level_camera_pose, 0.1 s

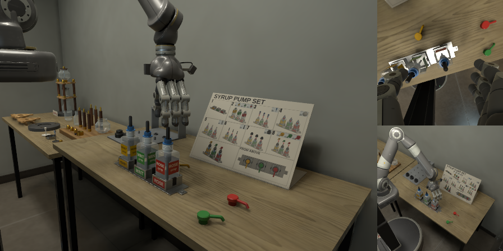R -65 151 769, 2 100 -3, 41 -4 -91, 134, tips 0 -80 177, 30 78 178, 0 77 178, -30 78 178. Base. Camera 381, 1 23 97, 100 -3 0
R484538442502600497541496409134t500500500i500500500m500500500r500500500 B500500500

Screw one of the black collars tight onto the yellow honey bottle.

R479536452502600497561496421119t500506500i500489500m500489500r500489500
